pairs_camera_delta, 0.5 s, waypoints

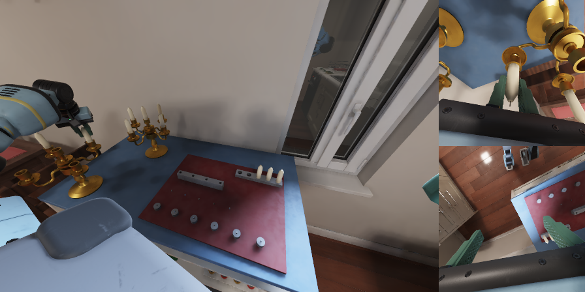R 249 55 103, 0 80 60, -86 -30 40, 110. L -596 -58 652, -21 60 78, -84 29 -45, 22. Base. Head 30 36. Camera 585, 0 -80 -59

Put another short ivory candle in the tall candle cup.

R: position x=+0 y=+0 z=+0 | L: position x=-1 y=-7 z=-6 rotation rx=-0.5 ry=+0.0 rz=+0.0 grip=+12 | base forward=+0 left=+0 turn_left=+0.0
